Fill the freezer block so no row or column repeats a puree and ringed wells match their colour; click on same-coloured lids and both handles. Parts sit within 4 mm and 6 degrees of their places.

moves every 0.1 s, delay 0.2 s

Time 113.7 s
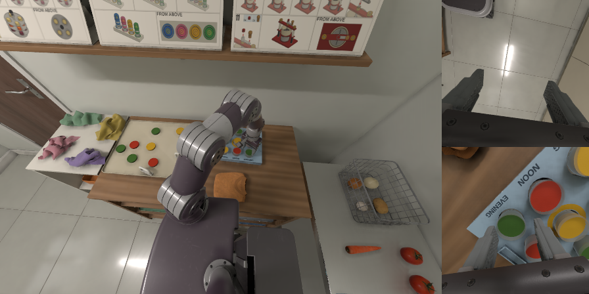C557 R534693366502600501421501562057e509580332 L398669128500600500494500400094e430555155 E414557

R445498515503483499500
R444500514503484499500
R444500513503484499500
R443500512503484500500
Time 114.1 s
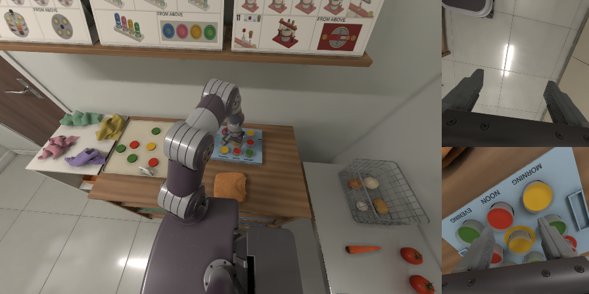C557 R515691371504600505410501544068e499576334 L399669128500600500494500400094e430555154 E414557

R443500511503484500500
R443500511504484500500
R443499510504484501500
R442499509503484501500
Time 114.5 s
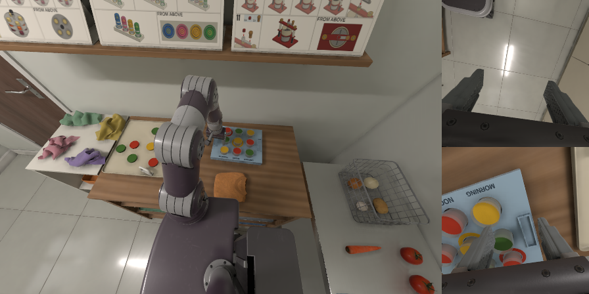C557 R489692377504599511402501519068e481574337 L399669128500600500494500400094e430555154 E414557

R442500508503484501500
R442500507503484501500
R442499505504484501500
R441499505504484501500
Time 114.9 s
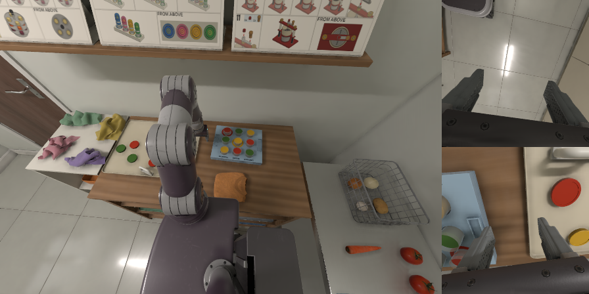C557 R465692380500599516400501496068e468574337 L399669128500600500494500400094e430555154 E414557

R441499504503484502500
R441500503503484502500
R441499502503485502500
R442499500503485502500
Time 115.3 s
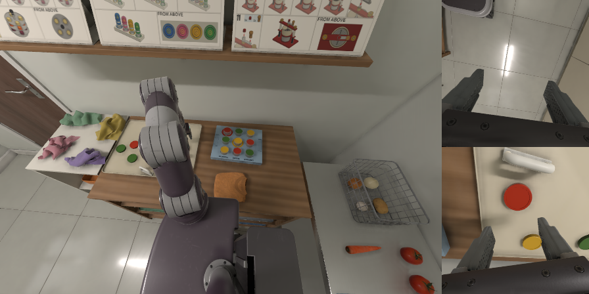C557 R440691383495598520404501473068e454576336 L399669128501600500494500400094e430555154 E414557

R442499500503485503500
R441500499503484503500
R441499498503484503500
R442499496503485503500
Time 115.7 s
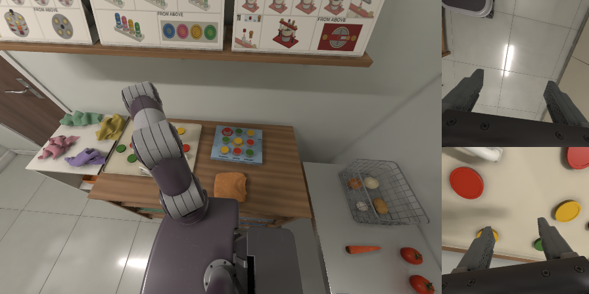C557 R416691383489597523412501453068e442579334 L399669128501600500494500400094e431555154 E414557

R442499495503485503500
R442499494503485503500
R442498493503484503500
R443498492502484503500
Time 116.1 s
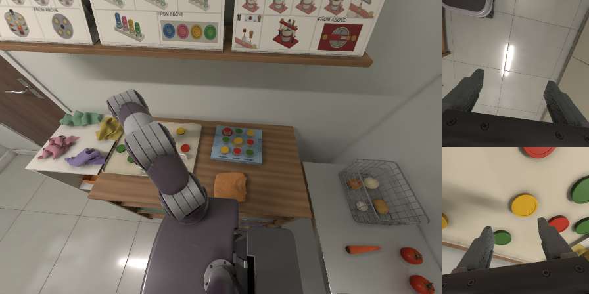C557 R394691381482596523423501437068e434583332 L399669128501600500494500400094e431555154 E414557

R442499491502484503500
R442499490502485504500
R446500490502486504500
R453503490502487504500
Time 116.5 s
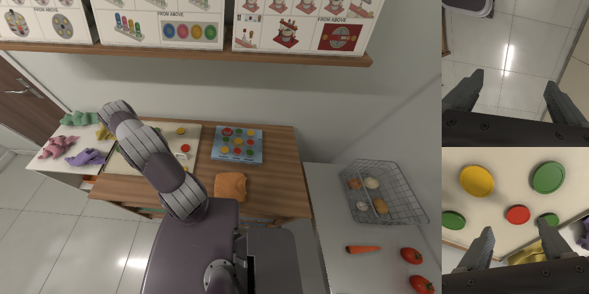C557 R367691378473594520441501419068e421593329 L399669128501600500494500400094e431555154 E414557

R465506492501490503500
R479509495501493502500
R490508497
R497504499
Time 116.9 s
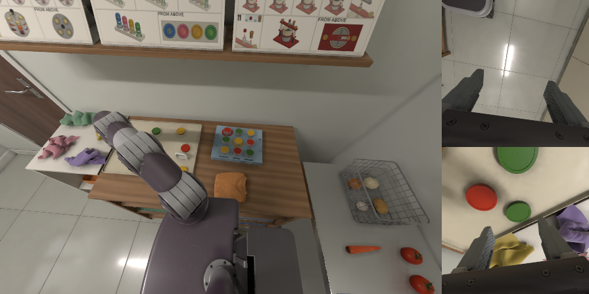C557 R352694375468593517454500411068e415603327 L399669128501600500494500400094e431555155 E414557

hold
hold
hold
hold
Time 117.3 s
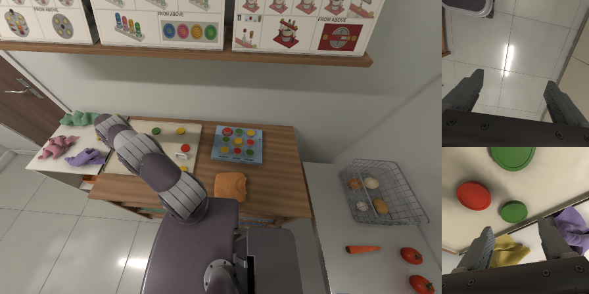C557 R351695374467593518454500411068e415604327 L399669128501600500494500400094e431555155 E414557

hold
R502499500
hold
R502499500
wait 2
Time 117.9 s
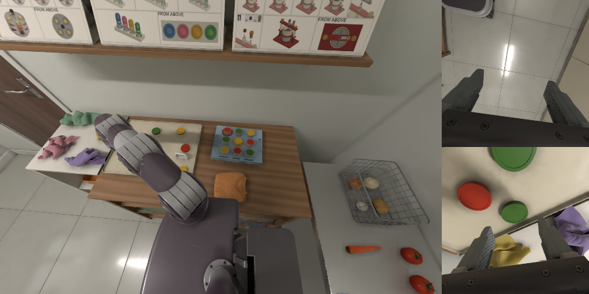C557 R351696374467593518454500411068e415604327 L399669128501600500494500400094e431555154 E414557

R495513503
R489527507
R487534507
R488530506500500501500
R494520503
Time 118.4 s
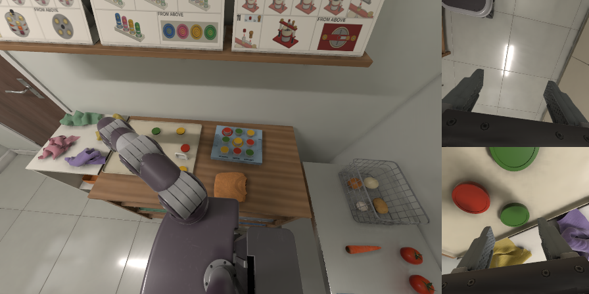C557 R348701376467593517454500411068e413612328 L399669128500600500494500400094e431555155 E414557

R498509501
hold
hold
hold
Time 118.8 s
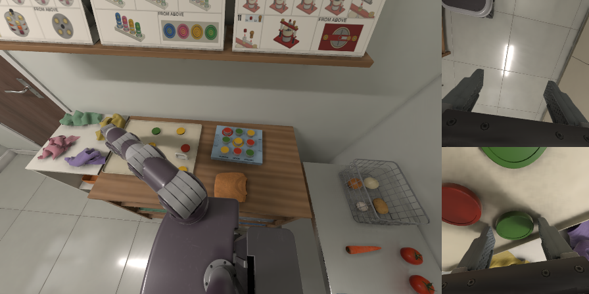C557 R345711378467593517454500411068e414629327 L399669128500600500494500400094e431555154 E414557

R501500500500500500476
R501499500
hold
R501498499
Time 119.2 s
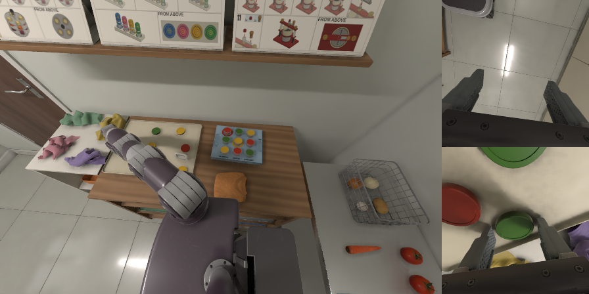C557 R345711378467593517454500411056e414630327 L399669128501600500494500400094e431555154 E414557

hold
hold
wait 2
R502484500
R504468500
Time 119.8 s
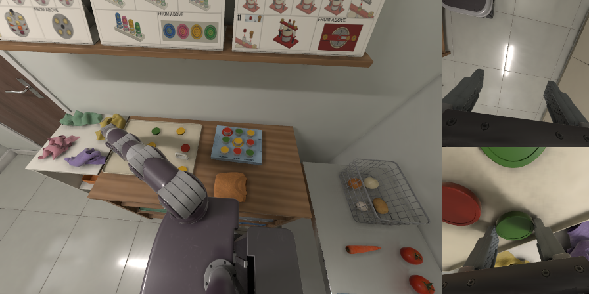C557 R345710378466593517454500411056e413629327 L399669128501600500494500400094e431555154 E414557

R513455500500501500500
R525454500499502499500
R539459501499503498500
R549469502499504498500
